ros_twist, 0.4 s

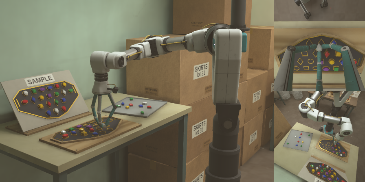R 531 -109 51, 0 0 -100, 86 51 0, 18, tips 0 -16 199, 13 7 199, -13 8 199. Base. Camera 156 1377 569, 14 -96 -23, -99 -15 0

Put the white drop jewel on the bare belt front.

twist: {linear: {x: -0.001, y: 0.009, z: -0.012}, angular: {x: -0.01, y: -0.01, z: -0.01}}
gripper: {position: 0.003}
thumb: {thumb_x: 0.000, thumb_y: 0.000, thumb_z: 0.000}
index: {index_x: 0.000, index_y: 0.000, index_z: 0.000}
middle: {middle_x: 0.000, middle_y: 0.000, middle_z: 0.000}
cmd_vel: {linear: {x: 0.000, y: 0.000}, angular: {z: 0.000}}
